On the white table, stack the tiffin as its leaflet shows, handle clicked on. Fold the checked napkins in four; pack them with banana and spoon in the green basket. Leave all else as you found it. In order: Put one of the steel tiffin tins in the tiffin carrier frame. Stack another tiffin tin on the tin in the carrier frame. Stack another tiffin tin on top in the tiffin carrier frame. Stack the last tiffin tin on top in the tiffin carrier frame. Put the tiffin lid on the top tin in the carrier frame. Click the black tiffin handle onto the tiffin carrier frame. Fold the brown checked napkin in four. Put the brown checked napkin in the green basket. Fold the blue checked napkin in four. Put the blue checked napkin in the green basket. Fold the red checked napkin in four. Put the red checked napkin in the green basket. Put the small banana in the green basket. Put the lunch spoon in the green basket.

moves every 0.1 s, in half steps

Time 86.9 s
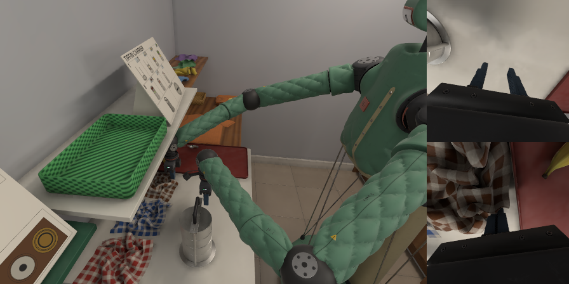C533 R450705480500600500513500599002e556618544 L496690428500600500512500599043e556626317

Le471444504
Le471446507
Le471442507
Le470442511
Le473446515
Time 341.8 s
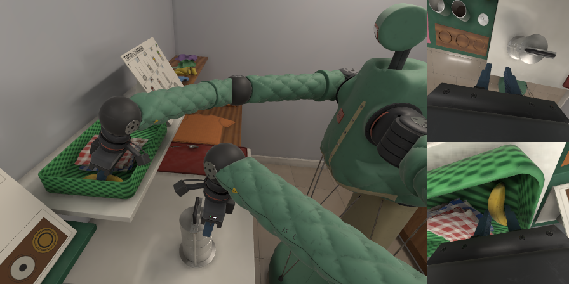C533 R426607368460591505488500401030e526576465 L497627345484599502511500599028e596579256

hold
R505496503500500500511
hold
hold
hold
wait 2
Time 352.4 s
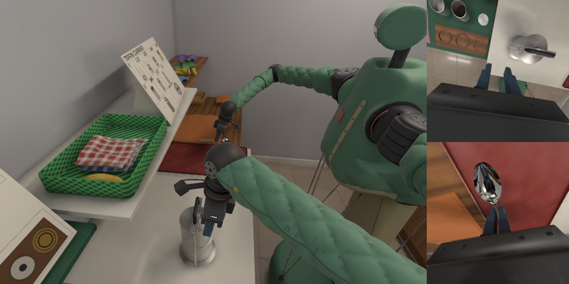C533 R508682538472596503489500401006e607606629 L497627345484599502511500599028e597579256

R526470484
R513484492
hold
hold
hold
R503488492
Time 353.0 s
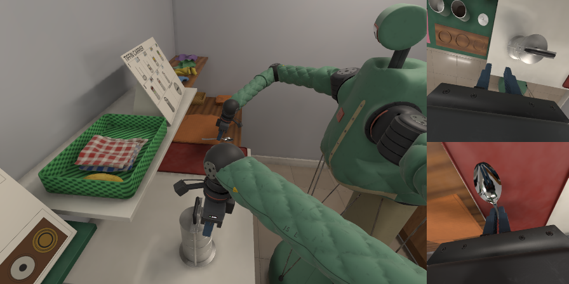C533 R510679537473596503489500401006e608605629 L497627345484599502511500599028e597579256

R504474481
R502456465
R504442452
R502428441e446484480
R504422435
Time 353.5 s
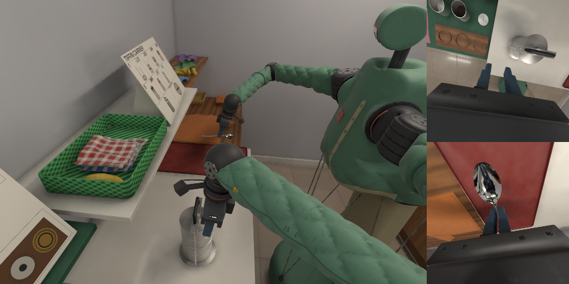C533 R511666525472596503489500401006e601603627 L497627345484599502511500599028e597580256

R505416430
R505418430
R505416430
R505418433
R505418433e429474458
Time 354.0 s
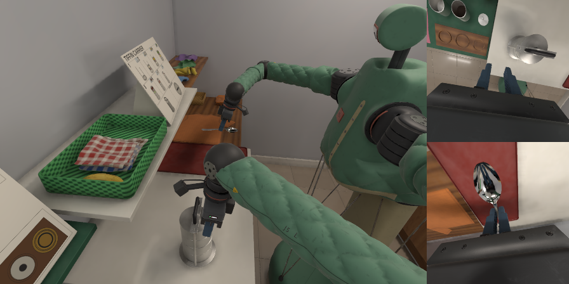C533 R511645507472596503489500401006e585598619 L497627345484599502511500599028e597580256

R503418432e427468454
R503416429e424470448
R501420428e426470446
R497424427e424468438
R494422425e423466432
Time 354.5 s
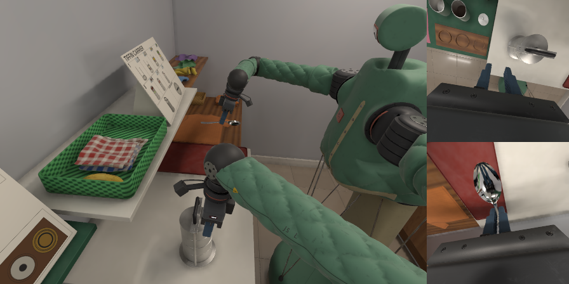C533 R511625488473596503489500401006e567589606 L497627345484599502511500599028e597580256

R488426426501498498500e426464432
R485428424
R483432423503496499500
R480432420504494501500
R475436420504494501500e439438416
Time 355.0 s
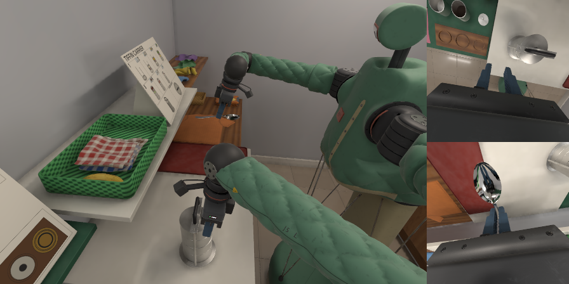C533 R506608467473596505492503400006e549579587 L497627345484599502511500599028e597579256

R473440420503496499500e449418419
R469438418504494501500e449428411
R468444420504494501500e454446412
R466444418503494499500e462428408
R464444422503494499500e469426411
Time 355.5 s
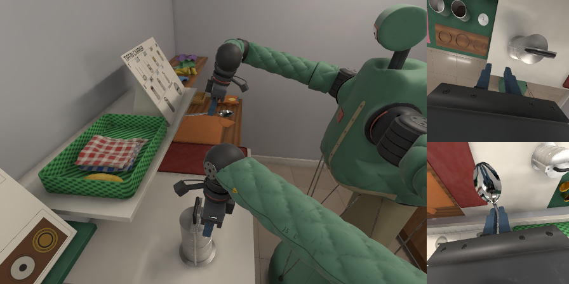C533 R497593446474596508497507400006e538559566 L497627345484599502511500599028e597580256

R459444423504494501500e469444408
R453448424504494501500
R438456435503494499500
R424462448502496501500
R410474465502498501500
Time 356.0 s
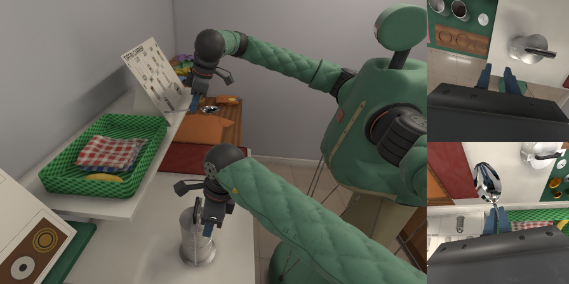C533 R480582428474596510501510401006e531548545 L497627345484599502511500599028e597579256

R403486479
R399496495
R399502505
R399506513
R396508513
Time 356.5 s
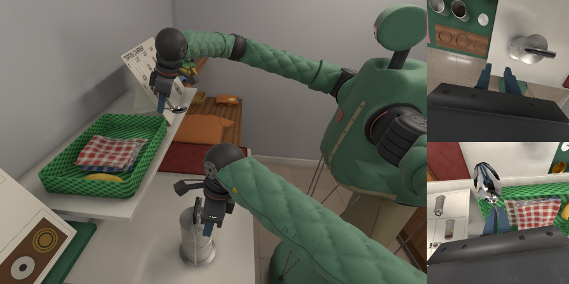C533 R453583427475596510502511401006e528549533 L497627345484599502511500599028e597579256

R399508513
R402508512
R412514515
R431522515
R453524516
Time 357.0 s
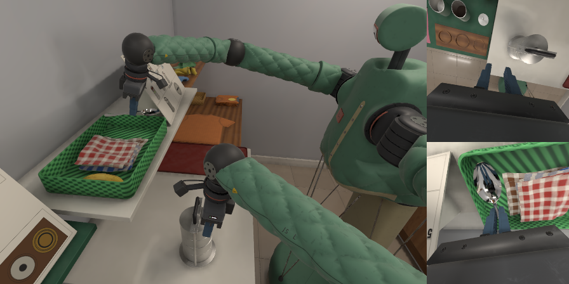C533 R431587429474596510502511401006e525552522 L497627345484599502511500599028e597579256

R471520514
R488510511
hold
hold
hold
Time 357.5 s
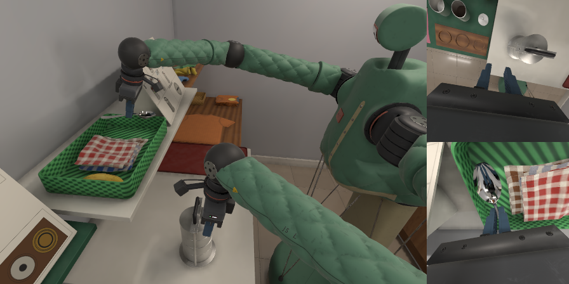C533 R428589430474596510502511401006e525554521 L497627345484599502511500599028e597579256

hold
hold
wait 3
R505508503
R504522505
R503538507
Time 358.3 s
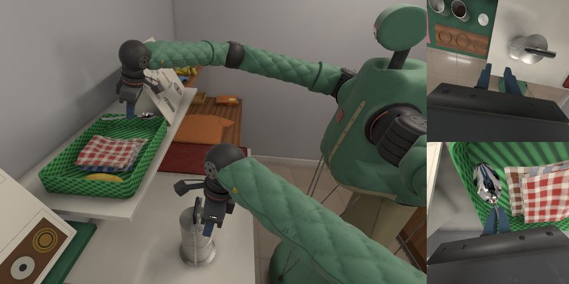C533 R428592430474596510502511401006e524556522 L497627345484599502511500599028e597579256

R502546508
R502550508
R502544508
R504532505
R505524503
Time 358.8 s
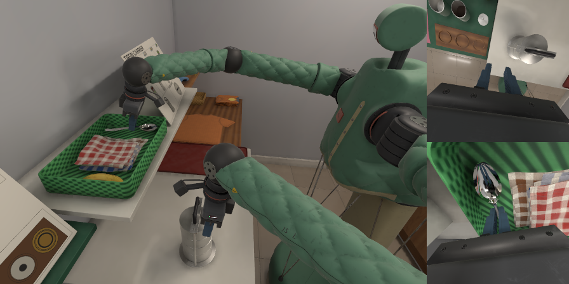C533 R428604432474596510502511401006e524562524 L497627345484599502511500599028e597579256

R504518501
R503514502
R503506502
hold
R503496502
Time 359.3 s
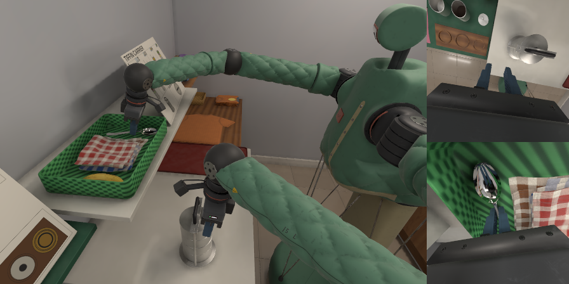C533 R428607432474596510502511401006e523564525 L497627345484599502511500599028e597579256

hold
R503496502500500500516
hold
hold
hold
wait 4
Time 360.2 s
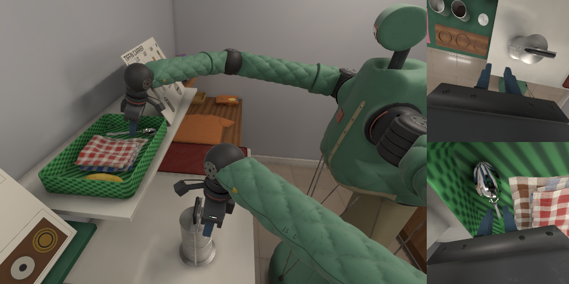C533 R428607432474596510502511401022e523564525 L497627345484599502511500599028e597579256

R504484501
R506468499
R508446496500500500503
R510430492500500500504
R516420491
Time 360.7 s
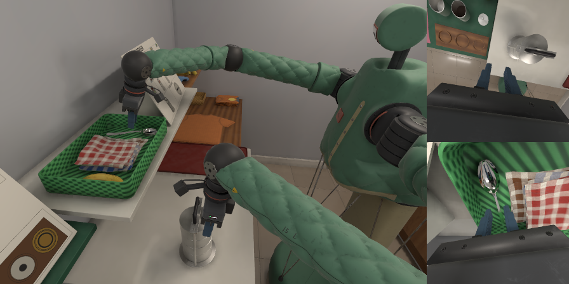C533 R429596430474596510502511401026e524559523 L497627345484599502511500599028e597579256

R525418493499500502507 L503496502502500501508
R549434495497500501500
R575450501494502501508 L503496502500500500515
R594466504494502501500 L502496504
R605476507493502500509 L502496504499500502508
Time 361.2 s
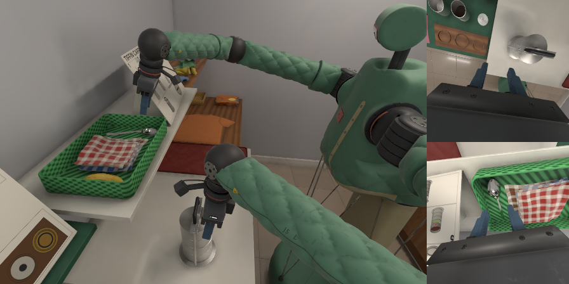C533 R445583429473596507501507400049e527551530 L497627345484599503511499599051e597579256

R610484506493502500500
R608486509493502500509 L503496499500500500507
R606488520493502500500
R605492531493504500504 L502498501500500500505
R596498547
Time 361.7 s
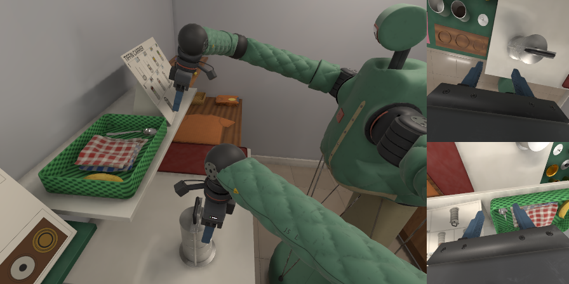C533 R472580434472596502498501400063e531551548 L497627345483599503512499599063e597580256

R592504561498502496504 L502496504500500500503
R581512573
R573518580501502496503 L502496501500500500504
R566520587
R561522591499502497503 L503498499500500500503
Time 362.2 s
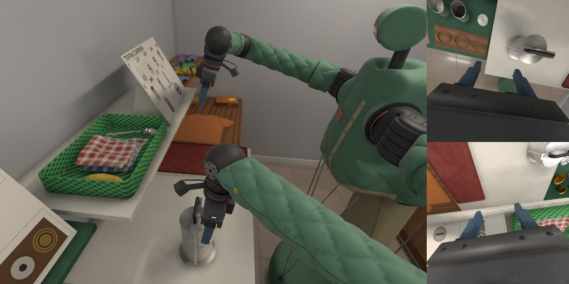C533 R490584454473596502497501400073e540554569 L497627345484599503512499599073e597580256

R558522591499502497500e545522580
R558522589499502497504e546520573 L503496502500500500503
R558522591502502497500e551522577
R557522590e554526576 L502496501499500502503
R552518582501502498500
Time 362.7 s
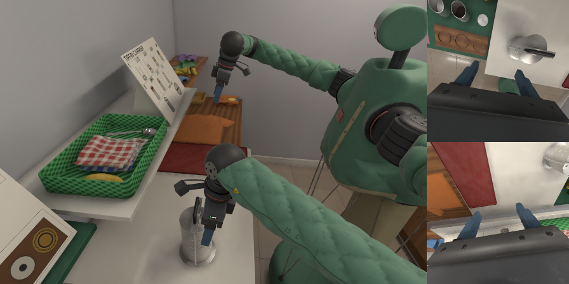C533 R504591476475597503496502400077e555559591 L497627345483599503512499599079e597580256

R548516572499502497503
R536512554
R524508536
R512502518
hold
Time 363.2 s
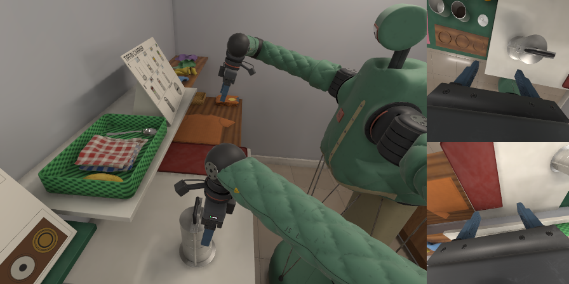C533 R511593487476597503495501400080e564563602 L497627345483599503512499599079e598580256

hold
hold
hold
hold
hold
hold
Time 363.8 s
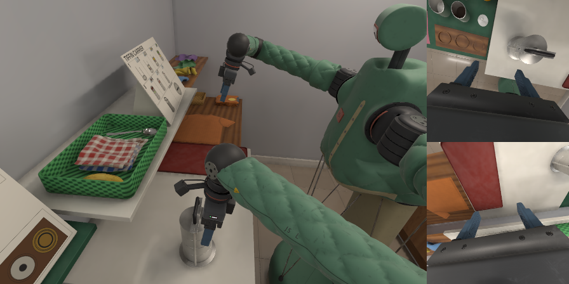C533 R511593487476597503495502400080e564563602 L497627345483599503512499599079e597580256

L502498501
hold
hold
hold
hold
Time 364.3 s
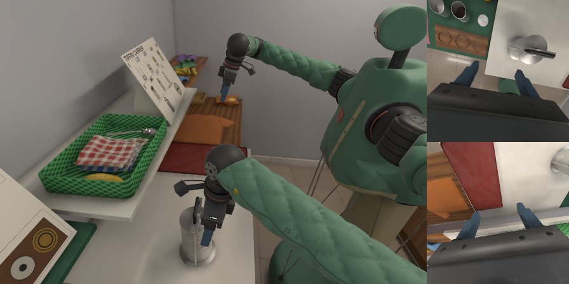C533 R511593487476597503495502400080e564563602 L497627345483599503512499599079e597580256

hold
hold
hold
hold
hold
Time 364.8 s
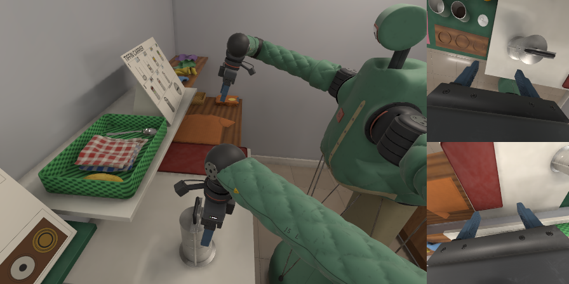C533 R511593487476597503495502400080e564563602 L497627345483599503512499599079e597580256

done
